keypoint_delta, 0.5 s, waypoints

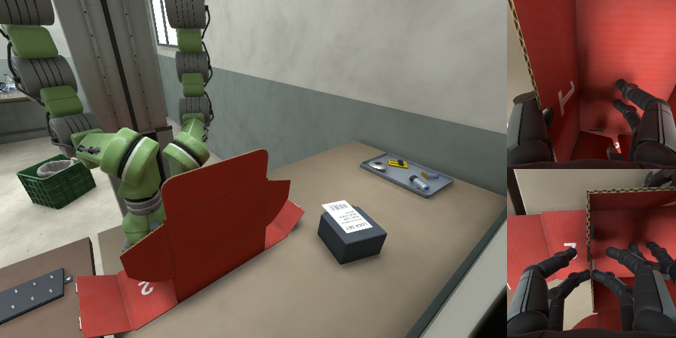R -198 427 342, 0 100 0, 80 0 59, 42, tips 19 -29 147, 18 29 146, -18 6 141, -18 -7 141. L -149 468 445, -5 100 4, 61 6 -79, 71, tips 18 44 147, 18 -43 147, -18 -43 147, -18 45 147. Base. Camera 488, 0 50 87, 100 -1 0

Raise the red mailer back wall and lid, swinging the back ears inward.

R499528501498499501498500501i500500500m500485492r500515492 L503519498483502528503494502t500494499i500510499m500510499r500492500 B500500500
